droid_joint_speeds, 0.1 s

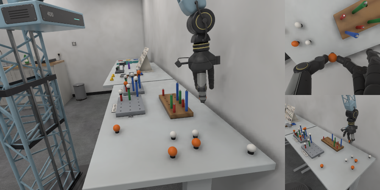R joints 8 65 5 92 -15 20 -68, 774 -56 129, 8 -1 -100, 24 97 1, 20, tips 0 -23 174, 30 108 170, 0 20 176, -30 108 169. Torso joints 844. Camera 635 -721 364, -16 93 -32, 99 14 -8

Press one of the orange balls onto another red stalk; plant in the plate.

[-0.38, -0.25, -0.20, 0.35, 0.30, -0.10, 0.66, 0.96, 0.000, 0.000, 0.000, 0.000, -0.030, 0.016, 0.000, 0.000, 0.000, 0.000, -0.027, 0.014, 0.000]
